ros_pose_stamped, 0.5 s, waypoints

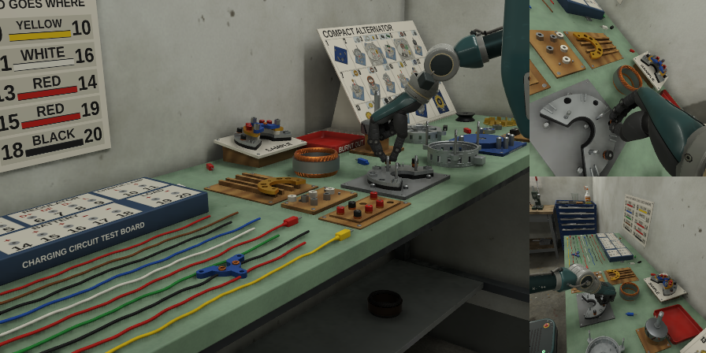R 527 -332 42, -1 0 -100, 93 37 0, 5, tips 15 36 125, 24 54 125, 6 57 127, -10 43 56, -22 42 51. Base. Camera -178 815 368, 66 -71 -27, -74 -67 -4
pose: {position: {x: 0.5270, y: -0.3324, z: 0.0421}, orientation: {x: -0.561, y: -0.828, z: 0.001, w: 0.003}}
gripper: {position: 0.0046}
thumb: {thumb_x: 0.0149, thumb_y: 0.0358, thumb_z: 0.1248}
index: {index_x: 0.0238, index_y: 0.0538, index_z: 0.1254}
middle: {middle_x: 0.0062, middle_y: 0.0570, middle_z: 0.1267}
ring: {ring_x: -0.0100, ring_y: 0.0430, ring_z: 0.0558}
little: {little_x: -0.0220, little_y: 0.0421, little_z: 0.0511}
base: {forward: 0.0000, left: 0.0000, turn_left: 0.000}

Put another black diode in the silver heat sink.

pose: {position: {x: 0.5269, y: -0.3361, z: 0.0355}, orientation: {x: -0.560, y: -0.828, z: 0.001, w: 0.002}}
gripper: {position: 0.0000}
thumb: {thumb_x: 0.0141, thumb_y: 0.0467, thumb_z: 0.1216}
index: {index_x: 0.0235, index_y: 0.0516, index_z: 0.1243}
middle: {middle_x: 0.0058, middle_y: 0.0496, middle_z: 0.1233}
ring: {ring_x: -0.0102, ring_y: 0.0433, ring_z: 0.0562}
little: {little_x: -0.0211, little_y: 0.0408, little_z: 0.0514}
base: {forward: 0.0001, left: 0.0004, turn_left: 0.000}
